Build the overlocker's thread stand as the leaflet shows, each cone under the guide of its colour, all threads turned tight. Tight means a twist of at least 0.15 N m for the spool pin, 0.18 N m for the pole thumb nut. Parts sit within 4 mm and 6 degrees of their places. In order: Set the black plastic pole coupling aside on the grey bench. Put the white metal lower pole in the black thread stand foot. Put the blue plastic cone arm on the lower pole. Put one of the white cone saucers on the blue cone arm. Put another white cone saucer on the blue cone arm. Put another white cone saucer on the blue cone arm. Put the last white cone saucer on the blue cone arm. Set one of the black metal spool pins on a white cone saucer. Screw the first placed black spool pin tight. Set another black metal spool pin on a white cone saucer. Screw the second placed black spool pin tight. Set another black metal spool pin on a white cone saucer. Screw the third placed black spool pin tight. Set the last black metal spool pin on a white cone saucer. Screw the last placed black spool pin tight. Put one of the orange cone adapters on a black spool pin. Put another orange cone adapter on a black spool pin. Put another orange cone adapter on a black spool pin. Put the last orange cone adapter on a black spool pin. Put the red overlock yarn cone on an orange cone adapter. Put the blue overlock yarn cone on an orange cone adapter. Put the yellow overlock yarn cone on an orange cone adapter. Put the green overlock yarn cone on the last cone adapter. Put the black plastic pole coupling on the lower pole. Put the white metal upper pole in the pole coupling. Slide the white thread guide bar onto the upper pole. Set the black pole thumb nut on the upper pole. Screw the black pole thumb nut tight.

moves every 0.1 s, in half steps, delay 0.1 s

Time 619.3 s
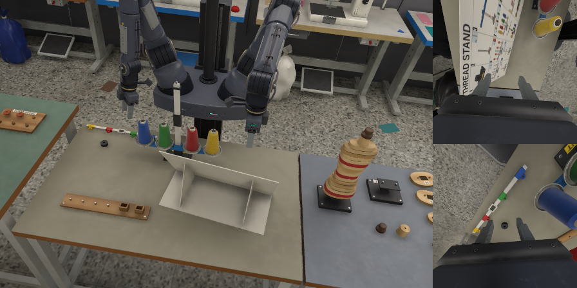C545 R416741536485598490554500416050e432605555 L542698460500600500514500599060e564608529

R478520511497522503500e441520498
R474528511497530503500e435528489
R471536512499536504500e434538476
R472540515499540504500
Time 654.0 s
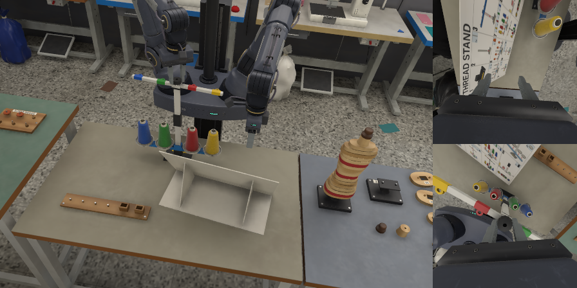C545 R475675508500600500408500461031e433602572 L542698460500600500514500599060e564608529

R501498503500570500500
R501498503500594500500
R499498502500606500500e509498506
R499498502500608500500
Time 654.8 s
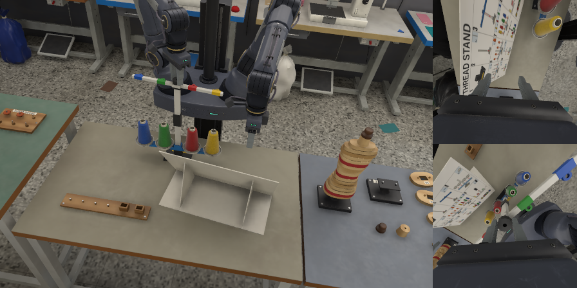C545 R475675508500600500448500585031e434602573 L542698460500600500514500599060e564608529

R499498502500608500500
R499498502500608500500
R501498503500610500500e513498505
R501500503500612500500
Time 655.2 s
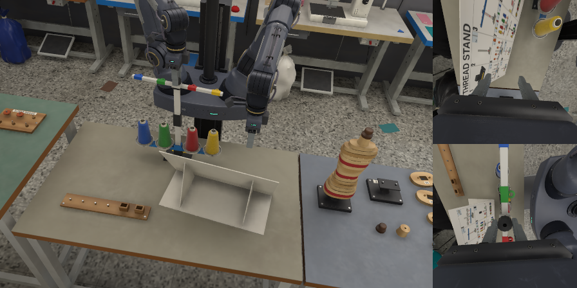C545 R475675508500600500527500596031e435601574 L542698460500600500514500599060e564608529

R500498504500590500500
R499498504500558500500
R499498502500542500500
R499498502500538500500
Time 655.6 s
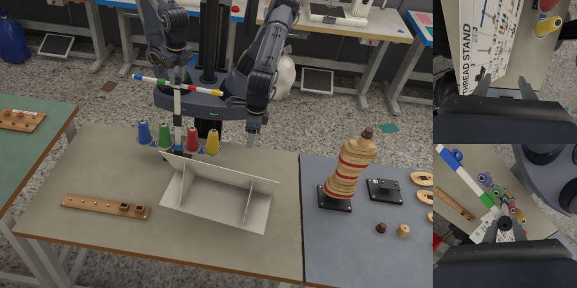C545 R475675508500600500576500565031e437601575 L542698460500600500514500599060e564608529

R499498502500536500500
R499498504500536500500
R500498504500558500500
R501498503500588500500
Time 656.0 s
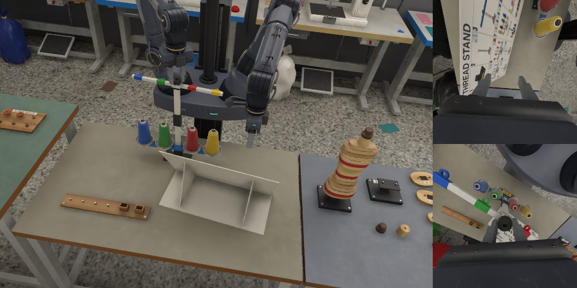C545 R475675508500600500592500540031e437601575 L542698460500600500514500599060e564608529

R499498502500604500500e516496504
R499498502500610500500
R501500503500610500500
R501500503500608500500
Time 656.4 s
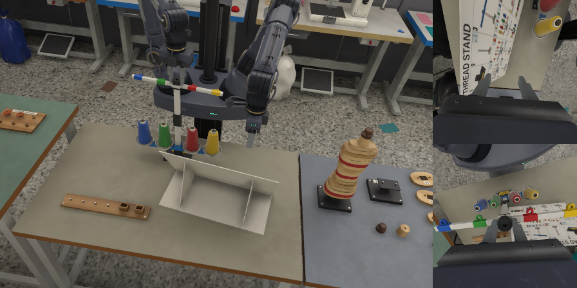C545 R475675508500600500593500463031e439600576 L542698460500600500514500599060e564608529

R499498502500612500500
R499498504498610499500
R500500504498608499500e516498509
R501500503500610500500
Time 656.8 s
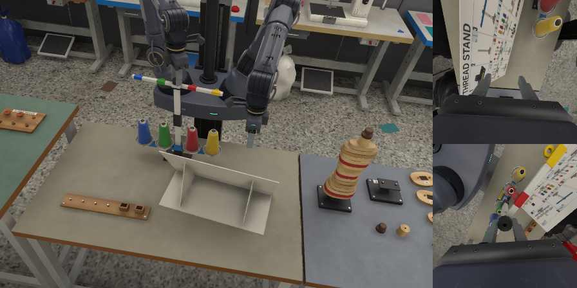C545 R475675508500600500536500407031e441600577 L542698460500600500514500599060e564608529

R499498502500612500500
R499498502500610500500
R499500502500608500500e530500512
R501500503498610499500
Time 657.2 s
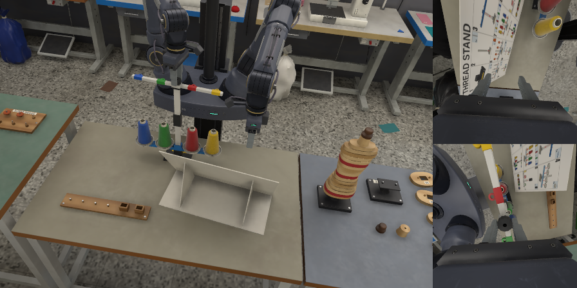C545 R475675508500600500454500411031e446600578 L542698460500600500514500599060e564608529

R501500503500594500500e553500517
R499500502500574500512e580502521
R499498502500544500500e566504518
hold
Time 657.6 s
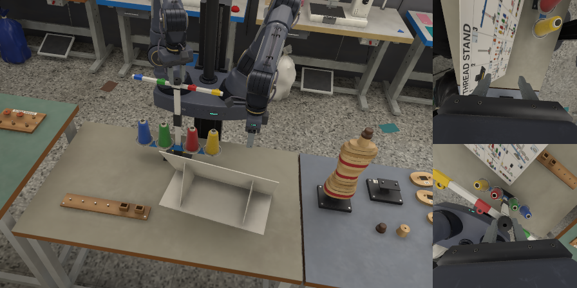C545 R475675508500600500410500456031e458600582 L542698460500600500514500599060e564608529

R499498502500502500500
hold
hold
R499500504
R499500504500482500500e507500503
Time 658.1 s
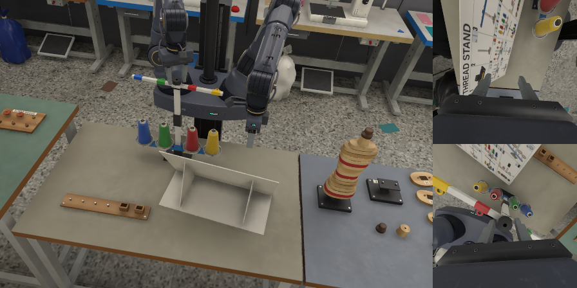C545 R475675508500600500409500459043e461600583 L542698460500600500514500599060e564608529

R499500502500458500500e500500500
R499500502500430500500
R499498502500406500500
R499498502498392499500
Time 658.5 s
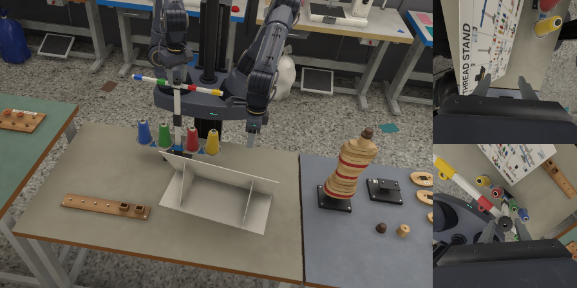C545 R475675508500600501425500434043e459600583 L543698460500600500514500599060e564608529

R499498502498388499500
R499498504500388500500
R499500504500390500500
R499500502500390500500
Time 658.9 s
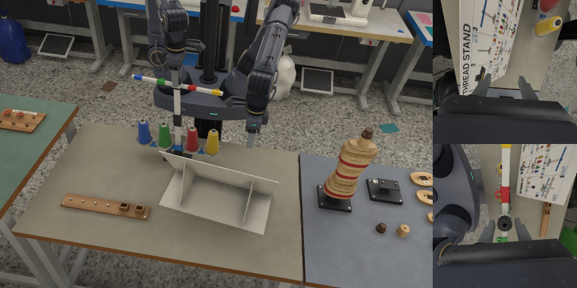C545 R475675508500600500498500400043e447600579 L542698460500600500514500599060e564608529

R501498503500390500500
R501498503500392500500
R499500502500392500500
R499500502500392500500
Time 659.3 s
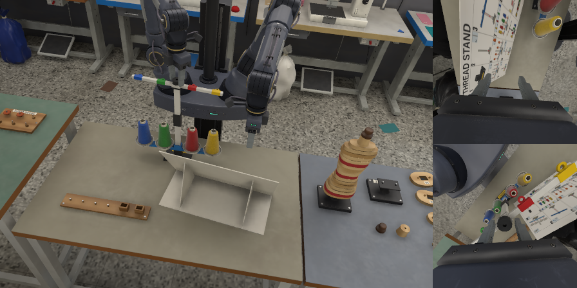C545 R475675508500600500573500432043e442600577 L542698460500600500514500599060e564608529

R500498504500392500500
R499498504500390500500
R499500502500388500500e499500497
R499500502500388500500
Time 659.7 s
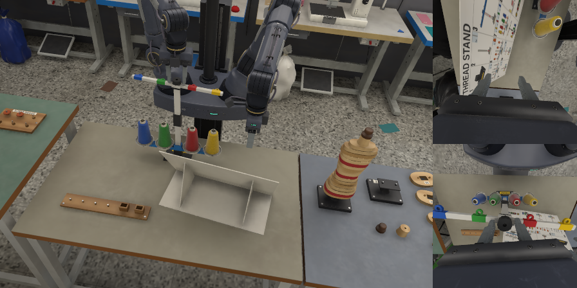C545 R475675508500600500600500507043e438601576 L542698460500600500514500599060e564608529

R501498503500390500500
R499498502500392500500
R499498502500390500500
R499500502500390500500
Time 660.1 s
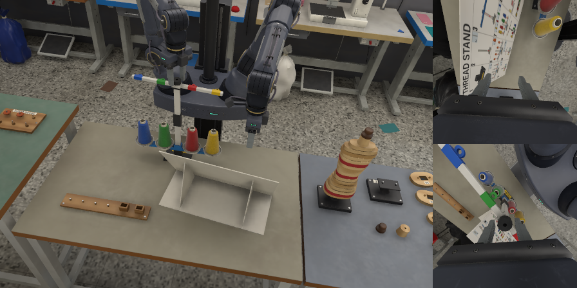C545 R475675508500600500562500579043e437601575 L542698460500600500514500599060e564608529

R501500503500390500500
R500498504500390500500
R499498504500392500500
R499500502498390499500
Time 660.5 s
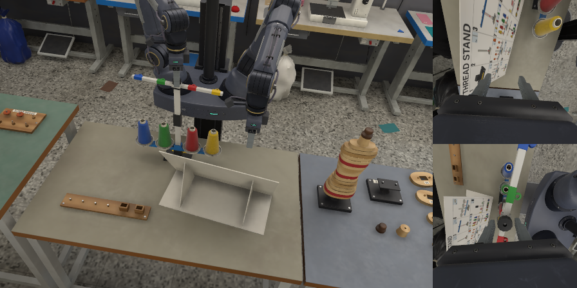C545 R475675508500600501483499598043e435601574 L542698460500600500514500599060e564608529

R499500502498388499500e500500500
R499498502500392500500
R501498503500392500500
R499500502500390500500
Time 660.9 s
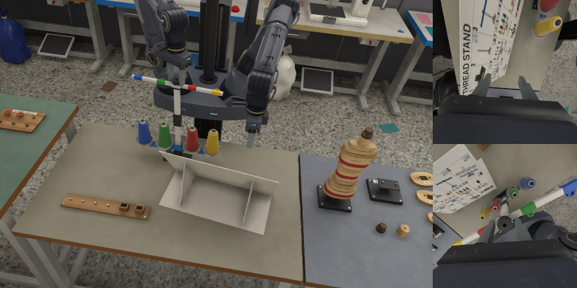C545 R475675508500600500415500553043e435601574 L542698460500600500514500599060e564608529

R499500502500390500500
R501498503500406500500
R501498503498428499500
R499500502498454499500
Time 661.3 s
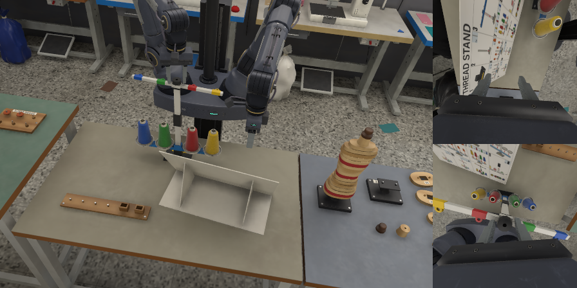C545 R475675508500600500402500478043e434602573 L542698460500600500514500599060e564608529

R499500502500482500500
hold
hold
R499498502500502500460
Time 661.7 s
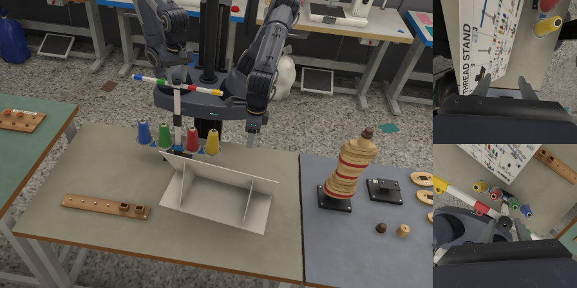C545 R475675508500600500409500458043e433602572 L542698460500600500514500599060e564608529

R499498504500500500460
R501500503500500500460
R501500503
R499498502500500500468
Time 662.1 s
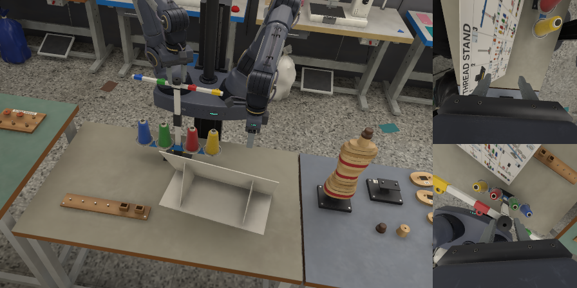C545 R475675508500600500409500459033e433602572 L542698460500600500514500599060e564608529

hold
hold
R501498503500518500500
R501498503500544500500
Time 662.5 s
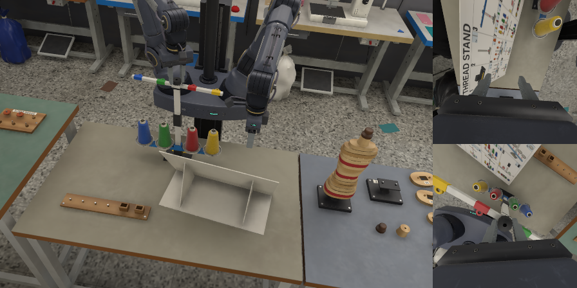C545 R475675508500600500408500460031e433602572 L542698460500600500514500599060e564608529

R501498503500570500500
R499498502498594499500
R499498502498606499500e509498506
R501498503500610500500
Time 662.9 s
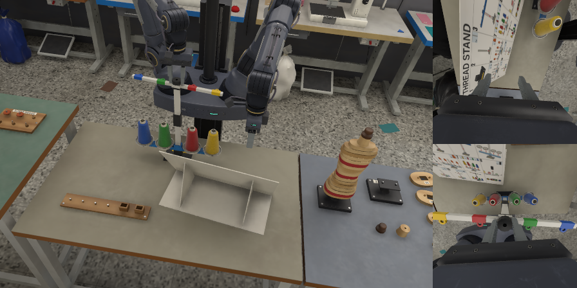C545 R475675508500600500402500518031e434602573 L542698460500600500514500599060e564608529

R501498503500608500500
R499498502500610500500
R499500504500610500500
R499500504500612500500
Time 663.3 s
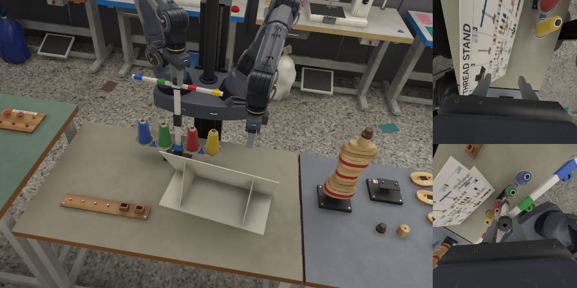C545 R475675508500600500447500585032e435601574 L542698460500600500514500599060e564608529

R499498502500610500500
R501498503500610500500e514498503
R501498503500610500500
R501498503500610500500
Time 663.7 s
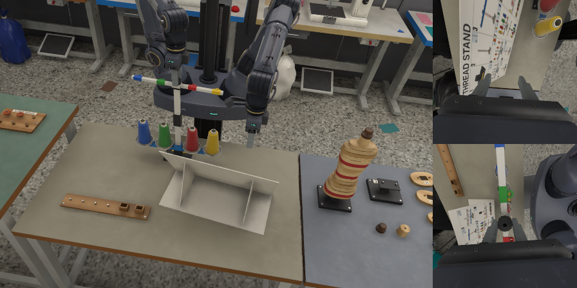C545 R475675508500600500528500596031e436601574 L542698460500600500514500599060e564608529

R499498502500610500500
R499498502500608500500
R499500504500612500500
R499500504500612500500e515498506
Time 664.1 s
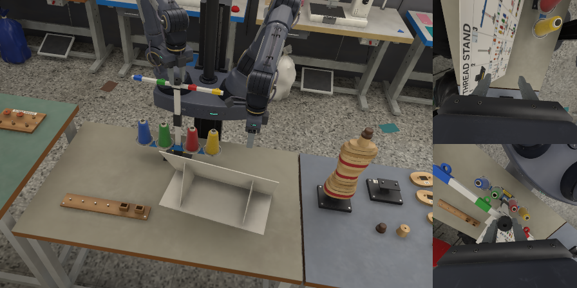C545 R475675508500600500590500544031e438601575 L542698460500600500514500599060e564608529

R499498502500610500500
R501498503500608500500
R501500503500610500500
R499500502500610500500
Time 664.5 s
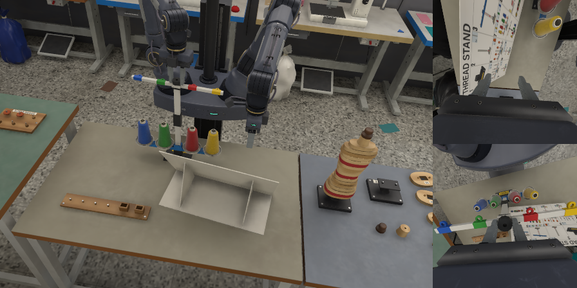C545 R475675508500600500593500463031e440600576 L542698460500600500514500599060e564608529

R499498502500608500500e520498508
R499498502500610500500
R501500503500612500500
R500500504500610500500
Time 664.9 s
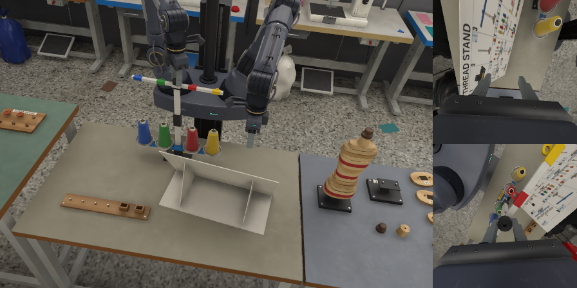C545 R475675508500600500535500406031e444600578 L543698460500600500514500599060e564608529

R499500504500608500500e530498512
R499500502500610500500
R501500503500610500500
R501500503500610500500
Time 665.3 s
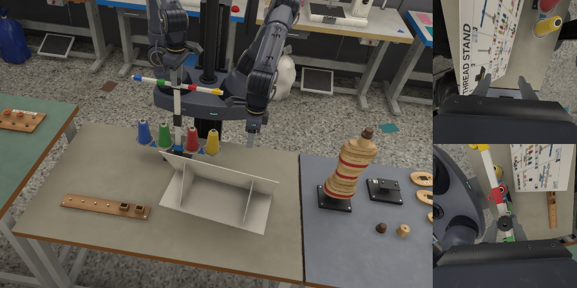C545 R475675508500600500454500411031e450600580 L542698460500600500514500599060e564608529

R499500504500592500500e559504515
R499500504500574500512e583508518
R501498503500546500500e570510513
hold
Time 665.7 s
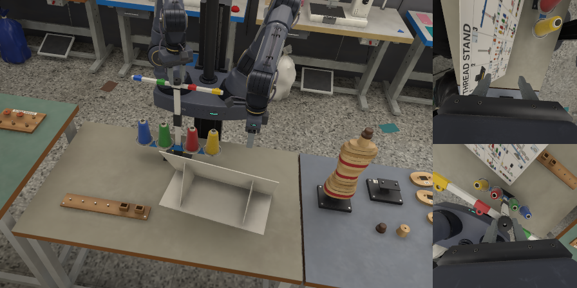C545 R475675508500600500410500456031e463601584 L542698460500600500514500599060e564608529

R499500502500502500500
R497500503
hold
hold
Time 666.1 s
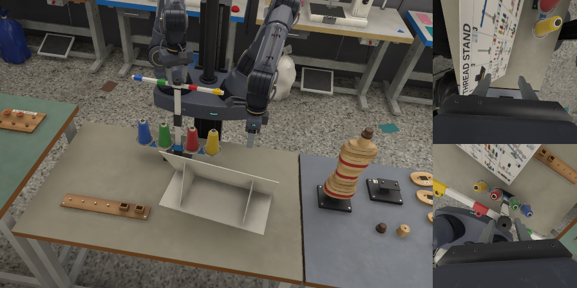C545 R475675508500600500409500459043e467601584 L542698460500600500514500599060e564608529

R499498502500482500500e511502500
R499498502500458500500e503500499
R499498502500430500500
R499500504500404500500
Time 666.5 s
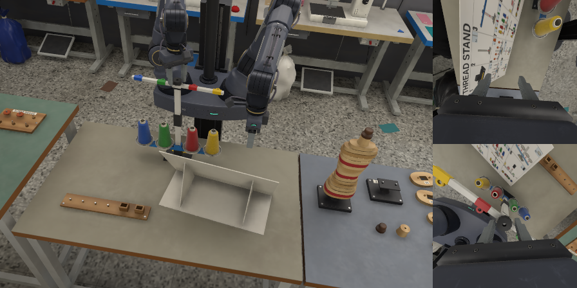C545 R475675508500600500420500440043e468602584 L543698460500600500514500599060e564608529

R497500503500394500500e421490483
R499498502498390499500
R499498502498388499500
R501500503500390500500
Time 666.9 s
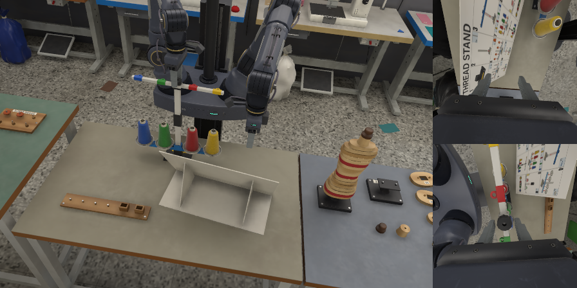C545 R475675508500600500487500401043e453600581 L542698460500600500514500599060e564608529

R501500503500390500500
R499498502500390500500
R499498504500390500500
R499498502500392500500
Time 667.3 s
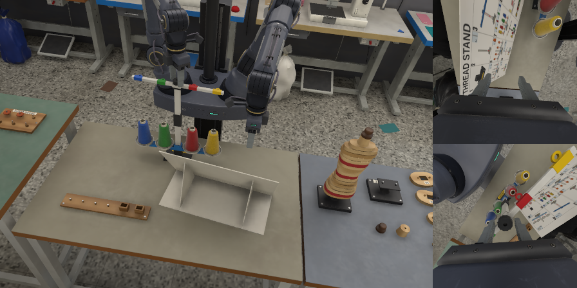C545 R475675508500600500565500424043e444600578 L542698460500600500514500599060e564608529

R499500502500390500500e491502494
R499500502500390500500
R501500503500390500500
R501498503500392500500
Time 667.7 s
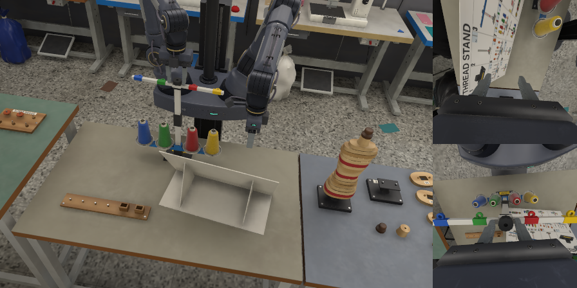C545 R475675508500600500600500498043e441600577 L543698460500600500514500599060e564608529

R499498502500390500500
R499498502500390500500
R499500504500390500500
R500500504500392500500
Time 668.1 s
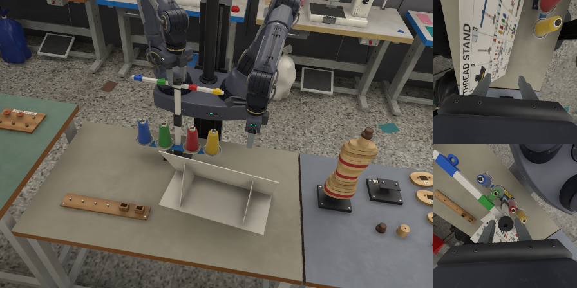C545 R475675508500600500569500572043e438601575 L542698460500600500514500599060e564608529

R501498503500390500500e499500497
R499498502500388500500
R499500502500390500500
R499500502500390500500
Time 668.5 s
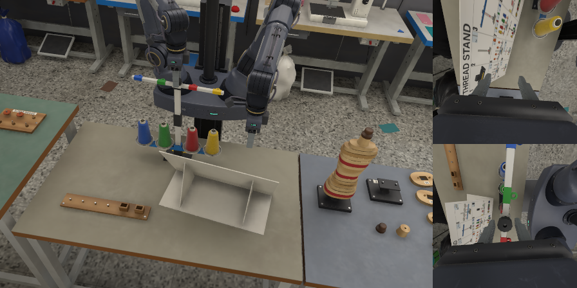C545 R475675508500600500493500600043e437601574 L543698460500600500514500599060e564608529

R499498502498390499500
R501498503498390499500
R500500504500392500500
R499500504500388500500e503498499
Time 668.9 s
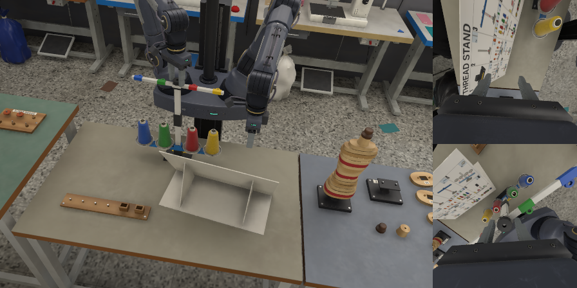C545 R475675508500600500421500562043e435602574 L542698460500600500514500599060e564608529

R499498502500390500500
R501498503500390500500
R499500502500404500500
R499500502500428500500
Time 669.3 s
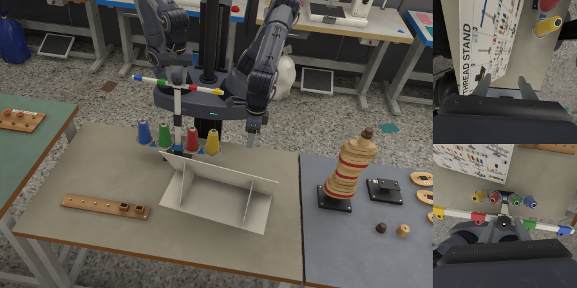C545 R475675508500600500401500485043e435601573 L542698460500600500514500599060e564608529

R501498503500456500500
R501498503500482500500
hold
hold
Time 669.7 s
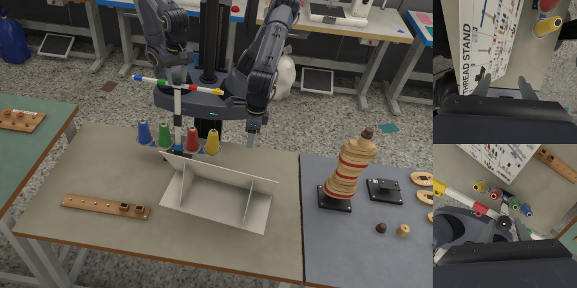C545 R475675508500600500409500459043e434601573 L542698460500600500514500599060e564608529

R499500502498500499460
R499500502498500499460
R499498504500500500460
hold
R501498503500500500490
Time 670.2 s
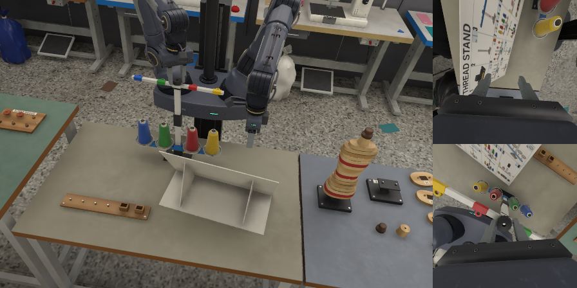C545 R475675508500600500409500459032e434602573 L542698460500600500514500599060e564608529

R501498503500500500490
R501498503500508500490
R499498502500532500500
R499498502500560500500
